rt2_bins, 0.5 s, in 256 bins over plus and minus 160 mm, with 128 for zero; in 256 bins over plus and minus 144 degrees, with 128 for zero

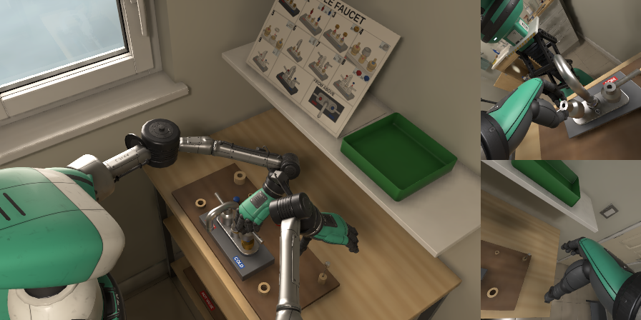R 570 27 327, 0 0 -100, 100 0 0, 96, tips 15 -12 123, 21 106 124, 4 106 125, -13 107 122, -28 104 102. L 474 241 159, -1 1 -100, 96 28 0, 14, tips 15 -33 124, 24 -64 125, 6 -59 124, -11 -43 56, -22 -42 51. Base. Camera 195 -479 1237, 22 65 -73, 95 -31 2

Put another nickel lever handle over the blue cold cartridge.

0 128 128 128 128 128 128 0 128 128 128 128 128 128 128 128 128 128 128 128 128 128 128 128 124 128 122 129 127 255 128 128 128 128 128 128 128 127 130 128 128 128 128 128 128 128 128 128
